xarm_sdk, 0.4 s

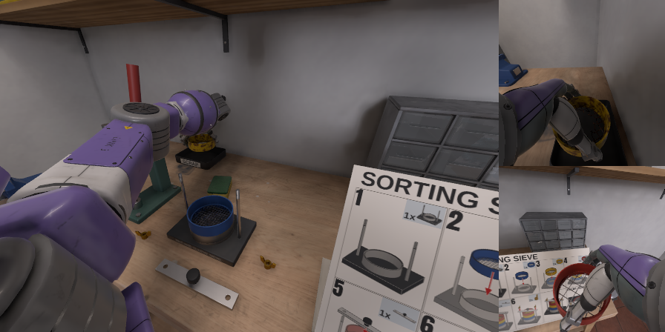R 422 -221 310, 1 49 -87, 100 -4 0, 96, tips 18 -20 120, 21 101 123, 3 101 123, -14 97 120. L 464 777 95, 34 37 -87, 72 -70 -1, 96, tips 18 15 121, 22 -104 122, 3 -104 123, -14 -100 120. Base. Head 52 30. Camera 159 71 398, 54 68 -50, 78 -62 0
right.set_servo_cartesian([422.0, -221.2, 310.0, -179.8, -29.1, 87.8])
right.set_gripper_position(850)
right.move_thumb(18.5, -19.9, 120.2)
right.move_index(21.2, 100.9, 123.0)
right.move_middle(2.6, 101.3, 123.2)
right.move_ring(-14.0, 97.1, 120.2)
left.set_servo_cartesian([464.2, 776.8, 95.4, -179.1, -29.9, 45.3])
left.set_gripper_position(850)
left.move_thumb(17.6, 14.8, 121.2)
left.move_index(21.8, -104.4, 122.0)
left.move_middle(2.9, -104.1, 122.5)
left.move_ring(-13.9, -99.7, 119.8)
base.move(0.0, 0.0, 0.0)
head.move(51.7, 29.7)

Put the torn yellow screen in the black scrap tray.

right.set_servo_cartesian([421.9, -221.3, 310.5, -179.7, -29.1, 87.8])
right.set_gripper_position(806)
right.move_thumb(14.8, -7.8, 123.7)
right.move_index(20.8, 90.1, 124.7)
right.move_middle(2.9, 92.5, 123.4)
right.move_ring(-12.5, 88.5, 120.6)
left.set_servo_cartesian([460.2, 794.6, 88.2, -178.6, -30.3, 44.5])
left.set_gripper_position(786)
left.move_thumb(13.9, 4.3, 123.2)
left.move_index(21.5, -96.6, 123.7)
left.move_middle(3.0, -94.9, 123.1)
left.move_ring(-12.2, -89.1, 120.7)
base.move(0.1, -0.1, 0.0)
head.move(51.6, 29.8)
